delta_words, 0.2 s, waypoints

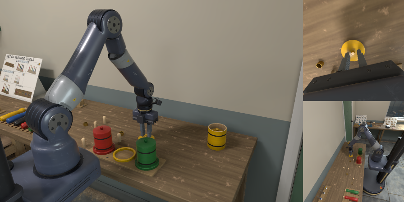R -48 599 1041, -1 100 0, 86 0 -51, 25. Base. Camera 1432, -1 38 92, 100 4 0

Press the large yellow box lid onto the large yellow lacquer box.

R down 8 near 1 tipaway 0 B500500500
